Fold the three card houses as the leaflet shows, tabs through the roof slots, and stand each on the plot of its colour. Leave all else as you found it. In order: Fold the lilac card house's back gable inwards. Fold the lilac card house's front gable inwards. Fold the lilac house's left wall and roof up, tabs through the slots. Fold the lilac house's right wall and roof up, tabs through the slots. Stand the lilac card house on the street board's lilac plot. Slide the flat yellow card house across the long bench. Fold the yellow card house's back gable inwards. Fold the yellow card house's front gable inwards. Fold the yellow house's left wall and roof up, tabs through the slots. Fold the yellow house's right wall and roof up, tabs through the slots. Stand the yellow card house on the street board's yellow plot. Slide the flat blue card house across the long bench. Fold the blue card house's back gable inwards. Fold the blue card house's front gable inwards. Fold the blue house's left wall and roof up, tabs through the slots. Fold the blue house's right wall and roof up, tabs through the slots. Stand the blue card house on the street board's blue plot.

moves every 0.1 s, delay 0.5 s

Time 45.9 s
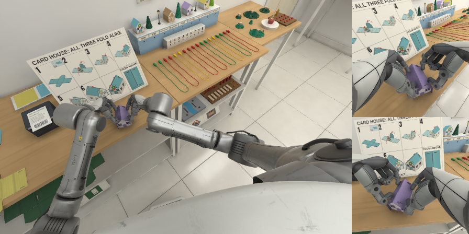C556 R446652357438577482471500596017t516528622i517575624m507547580r489544571e563632303 L435650353541590513529500404017t516473622i518426622m507453581r489456572e418639241 E483556

R501491499 L499491498
L500496499
hold
hold
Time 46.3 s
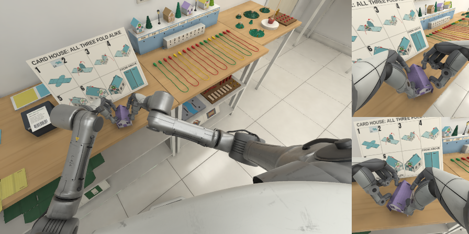C556 R447649357438577481471500596017t516528622i517574624m507547580r489544571e564631304 L434648352542590513530500404018t516473622i517425624m507453581r489456572e417639241 E483556

R505488500500500499500e505494510 L501491500500500502500t500502500i500498500
R513477500501500497500 L503483500499500504500t499505500i499495500
R530479502502500494500 L506486501496499510500t499509500i499492500
R546485505503500490500 L508493501494499515500t498510504i499490504
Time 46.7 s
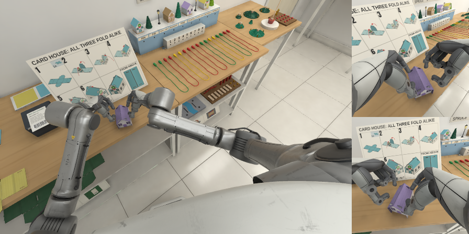C556 R448646357439577481471500596017t516527622i517574624m507547580r489544571e564631305 L434645352542590513529500404017t516473622i517426624m507453581r489456572e416638242 E483556

R555489505503499487500 L509496502494499518500t497511507i499489507
R557490505504499487500e542477513 L510497502494498518500t497512510i500492509
R557490505504499487500 L509498502494498518500t497513508i500490508
R556490505503500486500 L509498502494499519500t498511504i501491504
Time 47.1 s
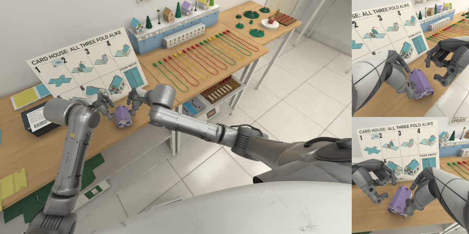C556 R452641357441579482471500596018t516527622i517574624m507547580r489544571e570627309 L434641353538592512530500405022t515476622i517422624m507453581r489456572e416637247 E483556

R553491505503500487500 L509498502493499519500t498509501i500488502
R548492505503500488500 L508500502494498517500t498509500i500489500
R535494503502499491500 L505508501497499510500
R520496501501499495500 L501517500499500503500i500497500
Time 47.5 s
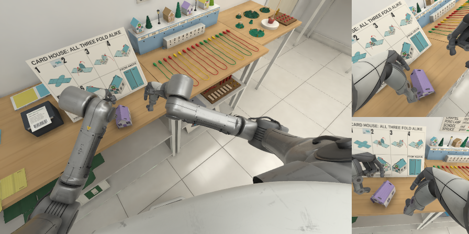C556 R476636360456589487471499596018t516527622i517574624m507547580r489544571e587619313 L436640353512599504533500405043t512490631i516409632m507453581r489456572e416634256 E483556

R508498500501500497500 L499521498
L499520498
L499514499e497501496
L499509499500500500500
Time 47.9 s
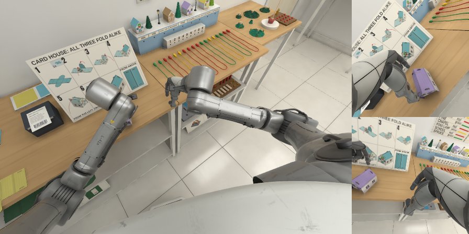C556 R498633362472596492472500596018t516527622i517574624m507547580r489544571e601611313 L439640354486599495535500406063t510503634i516394635m507453581r489456572e418631263 E483556

hold
hold
L500499499
hold
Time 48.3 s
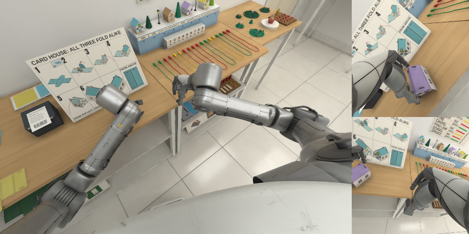C556 R502633363475597493471500596018t516527622i517574624m507547580r489544571e602610313 L439649354485599494535500406066t510505634i516393635m507453581r489456572e418632260 E483556

hold
hold
R499498498
hold
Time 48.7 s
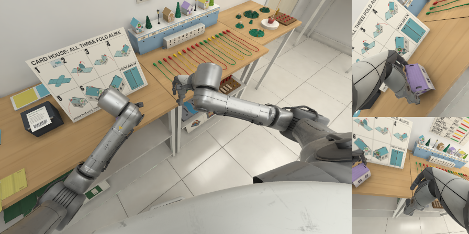C556 R502633363475597493471500596018t516527622i517574624m507547580r489544571e602610313 L439651354485599494535500406066t510505634i516393635m507453581r489456572e418633260 E483556

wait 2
Lt500497500i500504500
Lt501493500i500507500
Lt501491500i500510500
Lt502490499i500510499
Lt502490495i500510495
Lt500496500i500501501m500500499r500500499
Lt499497502i500502502m500500497r500500497
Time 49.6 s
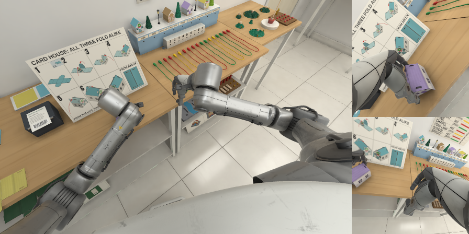C556 R501633363475597493471500596018t516527622i517574624m507547580r489544571e602610313 L439650354485599494535500406061t510502634i516397636m507453581r489456572e418633260 E483556

Lt499499503m500500496
Lt500491498i501512497r500500497
Lt501489498m500500497r500500497
Lt501489498i501509498m500500497r500500497
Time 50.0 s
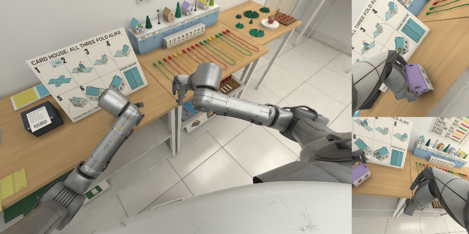C556 R501633363475597493471500596018t516527622i517574624m507547580r489544571e602610313 L439650354485599494535500406047t512492631i516406633m507453580r489456572e418633260 E483556

Lt499492499m500500497r500500497
Lt499494499m500500497r500500497
Lt499495499m500500497r500499497
Lt499495500
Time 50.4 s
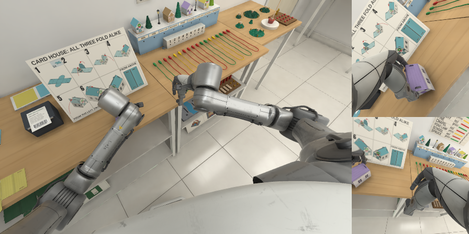C556 R501633363475597493471500596018t516527622i517574624m507547580r489544571e602610313 L439650354485599494535500406045t512492632i516407633m507453576r489456568e418633260 E483556

Lt499495500m500499498r500499499
Lt499494500
L498490498t499493499
L495473497500501500500t499493499
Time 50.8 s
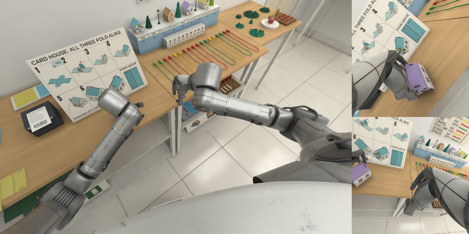C556 R501633363475597493471500596018t516527622i517574624m507547580r489544571e602610313 L439650354485599494535500406044t512490632i517406633m507453572r489456564e418633260 E483556

L492458495500503500500t499493499
L487448493500504500500t499494499
L480449490500505500500t498494499e482486514
L471459486499505500500t498494499
L459473482499506500500t498494500
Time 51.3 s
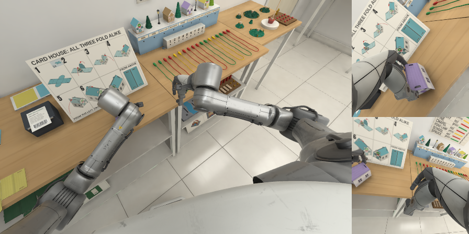C556 R501633363475597493471500596018t516527622i517574624m507547580r489544571e602610313 L438647354485599495535500406045t512491632i517407633m507452570r489455563e417632261 E483556

L449485477500507500500t498494499
L443494474500507500500t498494499
L440498473500507500500t498494499
L440499473500506500500t498494499
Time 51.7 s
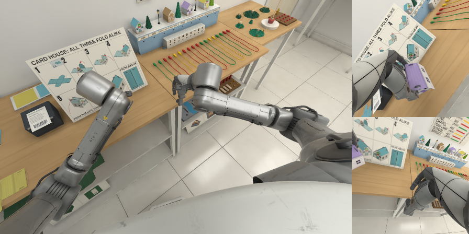C556 R501633363475597493471500596018t516527622i517574624m507547580r489544571e602610313 L431627351485599496528501404045t512490632i517406633m507452570r489455563e410627265 E483556

L440499472500506500500t498494499
L440499472500507500500t498494499
L440499473500507501500t498494499
L440499473500507501500t498494499
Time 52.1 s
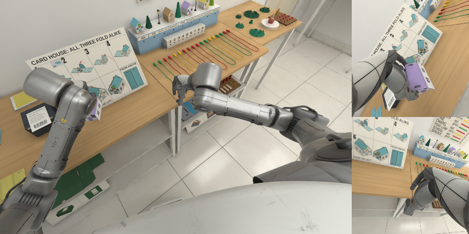C556 R502633363475597493471500596018t516527622i517574624m507547580r489544571e602610313 L409622341485599497518500402045t512490632i517406633m507452570r489455563e395626252 E483556

L440499473500507500500t498494499
L441499472500506500500t498494499
L441499472500506500500t498494499
L441499473500507500500t498494499
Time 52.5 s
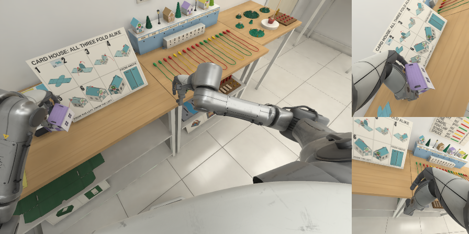C556 R502633363475597493471500596018t516527622i517574624m507547580r489544571e603610314 L383622330485599499508500400045t512490632i517406633m507452570r489455563e381622233 E483556

L441499473500507501500t498494499e485481479
L441499473500507501500t498494499e487482485
L441499473500507500500t497494499e486480489
L441498473500506500500t497494499e485478493
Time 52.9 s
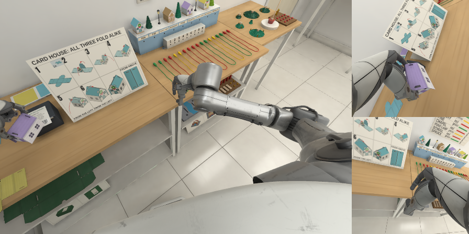C556 R502633363475597493471500596018t516527622i517574624m507547580r489544571e603610314 L357622318485599500497500400045t512490632i517406633m507452570r489455563e372614217 E483556

L442498473500506501500t497494499e485477498
L446502475500507501500t497494499e486478504
L453508478500508501500t497494499
L468509484500506501500t497494499
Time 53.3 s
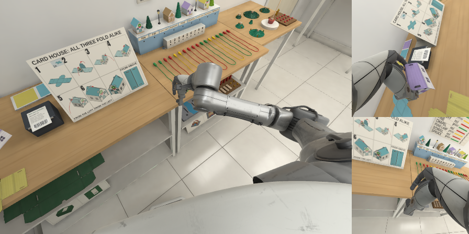C556 R502633363475597493471500596018t516527622i517574624m507547580r489544571e603610314 L331622307485599502486500401045t512490632i517406633m507452570r489455563e366605209 E483556

L487504492t497494499
L499499498t497494499
Lt497494499
L502498500500500501500t497494499
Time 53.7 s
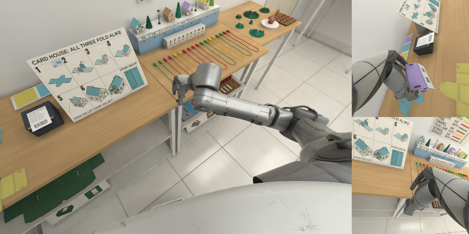C556 R502633363475597493471500596018t516527622i517574624m507547580r489544571e603610314 L306623296486599504475500403045t512490632i517406633m507452570r489455563e360596210 E483556

Lt497494499
Lt497494499 E507499
L501499499t497494499 E527494
Lt497494499 E557486
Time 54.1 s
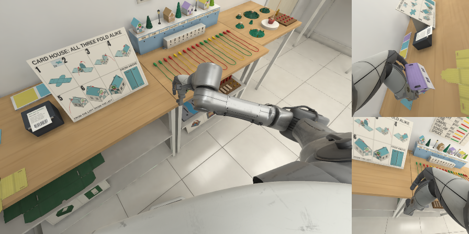C556 R502633363475597493471500596018t516527622i517574624m507547580r489544571e603610314 L300625293485599505471500404045t512490632i517406633m507452570r489455563e359594210 E483556

Lt497494499 E590478
Lt497494499 E618470
Lt497494499 E638465
Lt497494499 E648463
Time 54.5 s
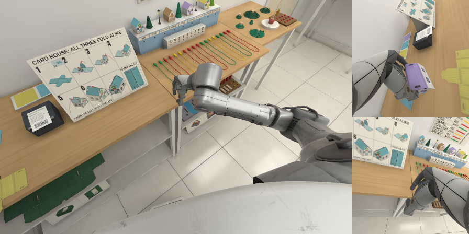C556 R504633363475597493473500596018t516527622i517574624m507547580r489544571e604610312 L301625296485599505470500405045t512490632i517406633m507452570r489455563e359594213 E484556

Lt497494499 E647464
L501498498500501500500t497494499 E634467
Lt497494499 E611473
L500499499500500500500t497494499 E580480
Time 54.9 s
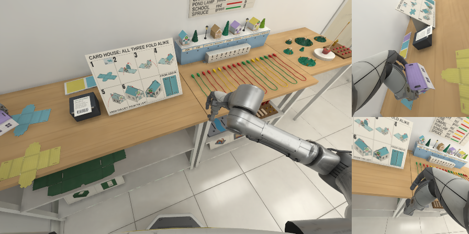C551 R554634351474597503511500599018t516527622i517574624m507547580r489544571e627612266 L340627367488599510436500423045t512490632i517406633m507452570r489455563e362596267 E506550

L500499499t497494499
Lt497494499
Lt497494499
Lt497494499
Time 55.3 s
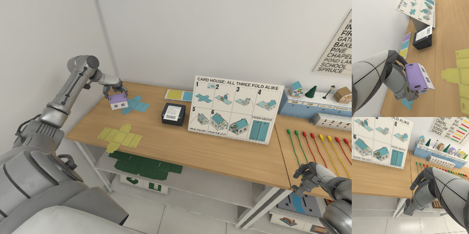C542 R614638296481597517567500574018t516527622i517574624m507547580r489544571e625615184 L450630433496599515403500476045t512490632i517406633m507452570r489455563e410599339 E542541

Lt497494499
Lt497494499
Lt497494499
Lt497494499 B500501498
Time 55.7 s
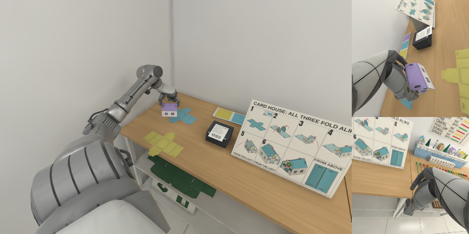C539 R626639270485597521581500559018t516527622i517574624m507547580r489544571e613616159 L494632439499599516400500496045t512490632i517406633m507452570r489455563e435601356 E554538

Lt497494499 B502504491
Lt497494499 B504509479
Lt497494499 B506515465
Lt497494499 B509521453
Lt497494499 B512525443
Lt497494499 B513528435
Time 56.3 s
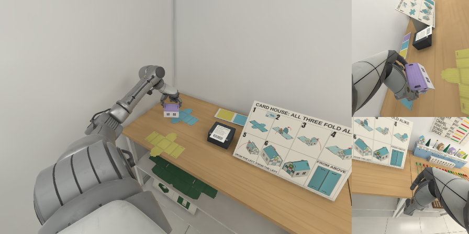C539 R626639270485597521581500558018t516527622i517574624m507547580r489544571e612616158 L495632439499599516400500497045t512490632i517406633m507452570r489455563e436601357 E554538

Lt497494499 B514531429
Lt497494499 B515532427
Lt497494499 B516532426
Lt497494499 B515531428
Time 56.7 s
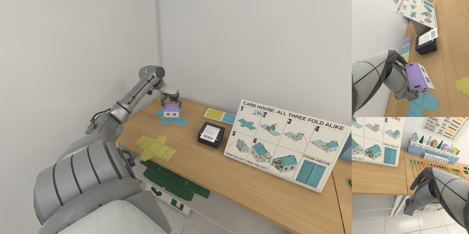C539 R626639270485597521581500558018t516527622i517574624m507547580r489544571e611616158 L495632439500599516400500497045t512490632i517406633m507452570r489455563e439601359 E554538

Lt497494499 B513529433
Lt497494499 B512526441
Lt497494499 B510522450
Lt497494499 B507517461
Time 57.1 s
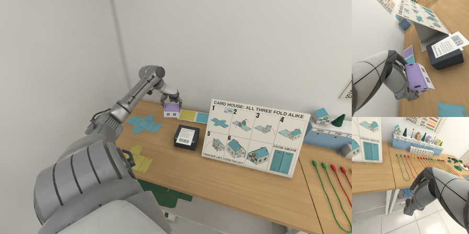C539 R626639270485597521581500558018t516527622i517574624m507547580r489544571e610616157 L495632439500599516400500497045t512490632i517406633m507452570r489455563e440601359 E554538

Lt497494499 B505511474
Lt497494499 B503505488
Lt497494499
Lt497494499
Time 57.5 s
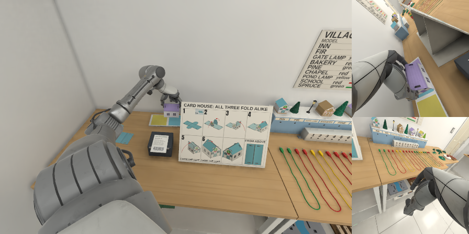C539 R626639270485597521581500558018t516527622i517574624m507547580r489544571e612616158 L495632439499599515400500497045t512490632i517406633m507452570r489455563e436600356 E554538

Lt497494499
Lt497494499
Lt497494499
Lt497494499
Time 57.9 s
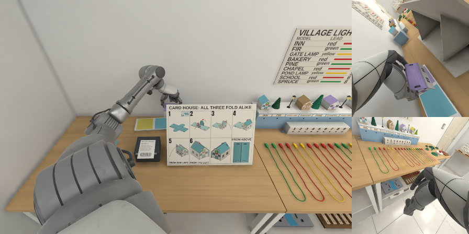C539 R626639270485597521581500558018t516527622i517574624m507547580r489544571e612616158 L495632438499599515400500497045t512490632i517406633m507452570r489455563e435601355 E554538

Lt497494499
Lt497494499
Lt497494499
Lt497494499
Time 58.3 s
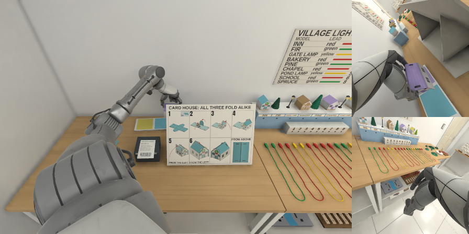C539 R626639270485597521581500558018t516527622i517574624m507547580r489544571e612616158 L495632439499599516400500497045t512490632i517406633m507452570r489455563e436601356 E554538

Lt497494499e492488503
Lt497494499e481474505
L499498498t497494499e477465506
Lt497494499e480462506
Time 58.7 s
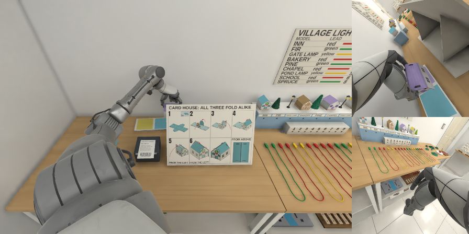C539 R626639270485597521581500558018t516527622i517574624m507547580r489544571e612616158 L495632439499599516400500497045t512490632i517406633m507452570r489455563e436601356 E554538

Lt497494499e485461507
Lt497494499e489460507
Lt497494499e493465506
Lt497494499
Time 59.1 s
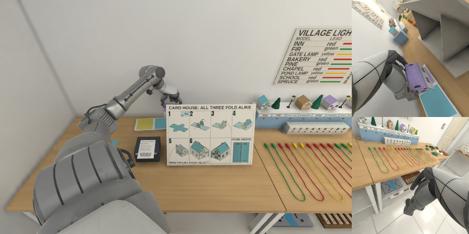C539 R626639270485597521581500558018t516527622i517574624m507547580r489544571e612616158 L495632439499599516400500497045t512490632i517406633m507452570r489455563e429591357 E554538

Lt497494499
Lt497494499
Lt497494499
Lt497494499
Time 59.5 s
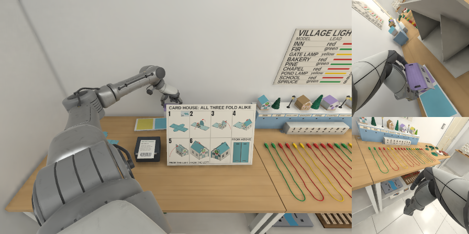C539 R626639270485597521581500558018t516527622i517574624m507547580r489544571e612616158 L495632439499599516400499497045t512490632i517406633m507452570r489455563e423575360 E554538

L506507502t497494499
L518523509t497494499
L526533514500501500500t497494499
L526534513t497494499
L519529509501501500500t497494499
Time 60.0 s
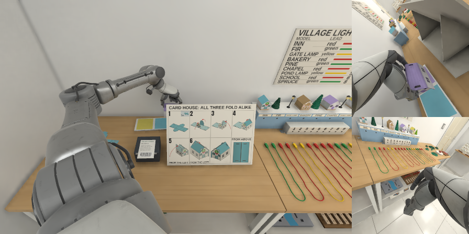C539 R626639270485597521581500558018t516527622i517574624m507547580r489544571e612616158 L495632439499599516400500497045t512490632i517406633m507452570r489455563e423573360 E554538

L511522504t497494499
L505517501t497494499
L502515499t497494499
L500511499t497494499
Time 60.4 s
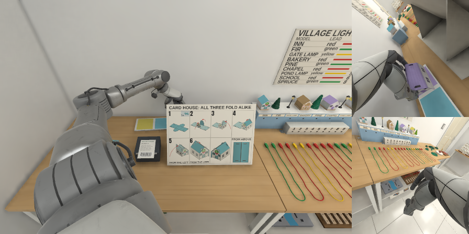C539 R626639270485597521581500558018t516527622i517574624m507547580r489544571e612616158 L503643443500599515400500498045t512490632i517406633m507452570r489455563e436584364 E554538

L500507499t497494499
Lt497494499
L499500498t497494499
Lt497494499
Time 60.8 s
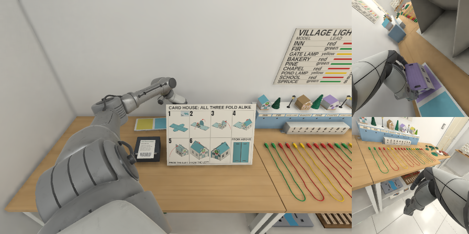C539 R626639270485597521581500558018t516527622i517574624m507547580r489544571e612616158 L507653446500599515400500498045t512490632i517406633m507452570r489455563e443589364 E554538

Lt497494499
Lt497494499
R500493491 Lt498497500i500504500
R502481478 Lt500501500i500500501
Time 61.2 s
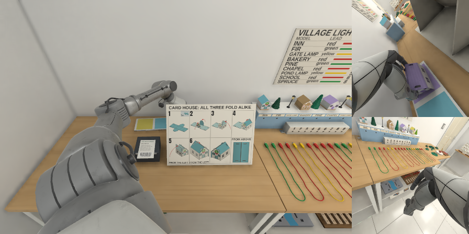C539 R626639270485597521581500558018t516527622i517574624m507547580r489544571e612616158 L507655446500599516400500498045t512490632i517406633m507452570r489455563e443590364 E554538

R502479476 Lt500501501i500499501
R501489487
R500497496 Lt500500501i500500501
Lt500501501i500500502
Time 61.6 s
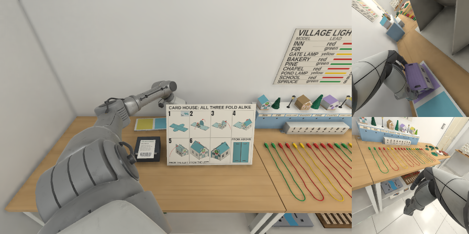C539 R626638269485597521581500558018t516527622i517574624m507547580r489544571e612615157 L507656446500599516400500498045t512490632i517406633m507452570r489455563e443590364 E554538

L500495499t499504501i500496502
L500489499t498508501i500493501m500501505r500501504
L500480498t498512500i500490500m500500506r500501506e496488503
L500469498t498512499i500491499m500500506r500501506
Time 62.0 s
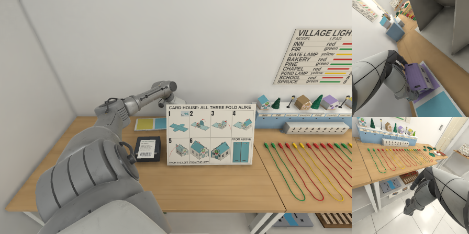C539 R627632263485597521581500558018t516527622i517574624m507547580r489544571e613612152 L507656446500599516400500498049t512493633i516404634m507452570r489455563e443590364 E554538

L500458498t499504500i500497500m500500505r500501504
L502450496t500499500i500501500r500500503
L508447490499502500500m500501503r500500502
L517450480497504501500
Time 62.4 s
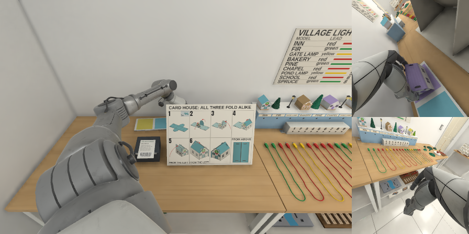C539 R627633263485597521581500558018t516527622i517574624m507547580r489544571e613612151 L507652446500599516400500498061t510502634i516395636m507453574r489456566e442588364 E554538

L524453473495505501500
L527454469494506501500
L528455468494506501500
L529455468494506501500
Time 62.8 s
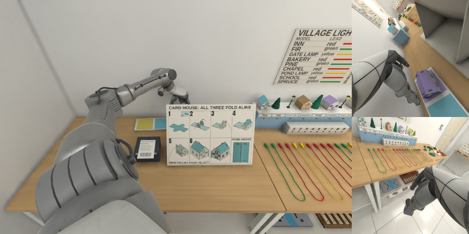C539 R627633263485597521581500558018t516527622i517574624m507547580r489544571e613612152 L509632444500599516400500499066t509505634i516393635m507453579r489456571e437578366 E554538

L529456467494506501500e515482508
L529459466495506501500e517485508
L529464465495506501500
L529471463494506501500
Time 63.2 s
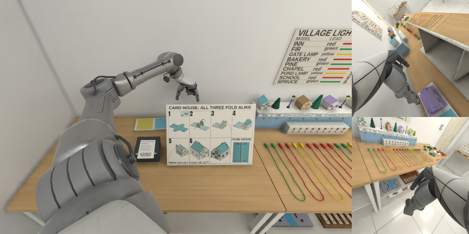C539 R627633263485597521581500558018t516527622i517574624m507547580r489544571e613612152 L520613432498600509400498507066t509505634i516393635m507453580r489456571e438570368 E554538

R500500499 L530480461494506501500
L530488460495506501500
L530496457495506501500
L530504455495506500500
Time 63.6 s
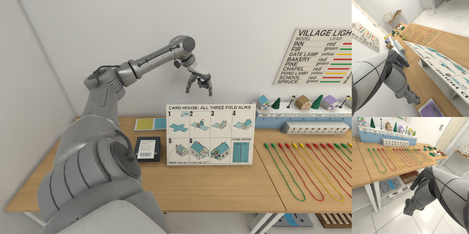C539 R627633263485597521581500558018t516527622i517574624m507547580r489544571e613612152 L532596418497600502401496516066t509505634i516393635m507453580r489456571e443563371 E554538

L530511454495505500500
L530516452495505501500
L531519451496505501500
L531520451496505500500
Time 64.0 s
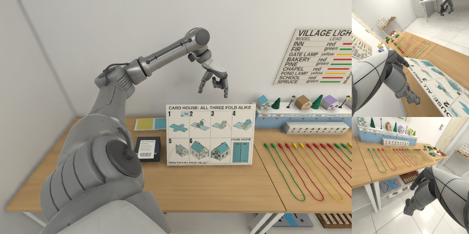C539 R627633263485597521581500558018t516527622i517574624m507547580r489544571e613612152 L545590400494600495403496525066t509505634i516393635m507453580r489456571e451564373 E554538

L530520451495505500500
L530520451495505501500
L530520452496505501500
L530520452496505500500
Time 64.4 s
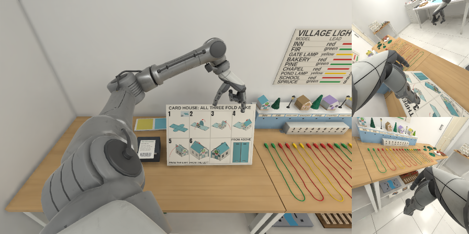C539 R627633263485597521581500558018t516527622i517574624m507547580r489544571e613612152 L559597380492599489406496533066t509505634i516393635m507453580r489456571e460572374 E554538

L531519451496505500500
L530520451496504500500
L530521452496504500500
L529522452496504500500
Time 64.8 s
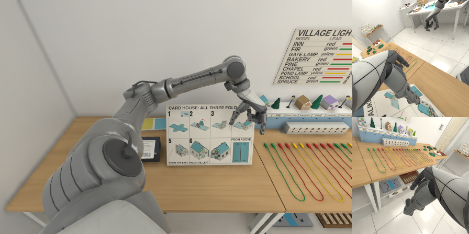C539 R626633263485597521581500558018t516527622i517574624m507547580r489544571e613612152 L572606359489598483409496540066t509505634i516393635m507453580r489456571e472581372 E554538

L528524453496504500500
L526527455497503500500
L524529457498502500500
L521530460
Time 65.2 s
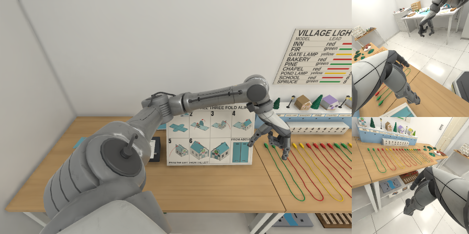C539 R626633263485597521581500558018t516527622i517574624m507547580r489544571e613612152 L586616338486597478412498547066t509505634i516393635m507453580r489456571e487590368 E554538

L516526468500501499500
L510518479500501499500
L505509489
hold
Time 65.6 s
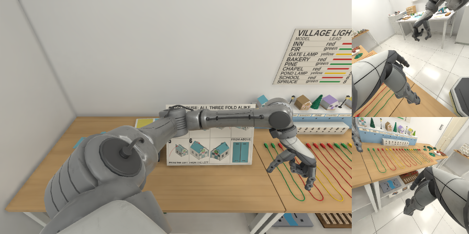C539 R626633263485597521581500558018t516527622i517574624m507547580r489544571e612612152 L596626320484595475414499551066t509505634i516393635m507453580r489456571e498597363 E554538

L499500500
hold
hold
E493502
